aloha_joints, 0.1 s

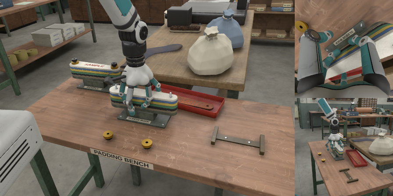R joints 23 44 102 0 34 -8, 549 -202 878, -1 1 -100, 97 -25 -1, 125, tips 0 -55 147, 31 -10 148, 45 62 147, -46 64 147, -17 -6 147. Torso joints 753. Base. Camera -136 -369 1333, 83 17 -53, 16 -99 -6
[0.394, 0.773, 1.784, 0.006, 0.594, -0.145, 0.79, 0.000, -0.055, 0.147, 0.031, -0.010, 0.148, 0.045, 0.062, 0.147, -0.046, 0.064, 0.147, -0.017, -0.006, 0.147, 0.753, 0.000, 0.000, 0.000]

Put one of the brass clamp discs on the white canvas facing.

[0.394, 0.739, 1.795, 0.006, 0.616, -0.145, 0.79, 0.000, -0.055, 0.147, 0.031, -0.010, 0.148, 0.045, 0.062, 0.147, -0.046, 0.063, 0.147, -0.017, -0.006, 0.147, 0.753, 0.000, 0.000, 0.000]
